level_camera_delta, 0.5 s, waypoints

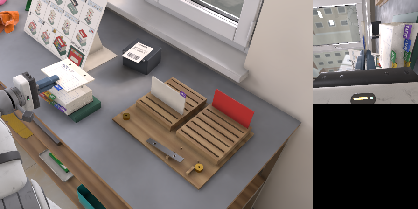R -283 688 788, 69 6 72, -4 100 -5, 4. Camera 826, 4 70 71, 100 -6 0

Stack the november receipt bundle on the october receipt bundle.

R486517503505499496496
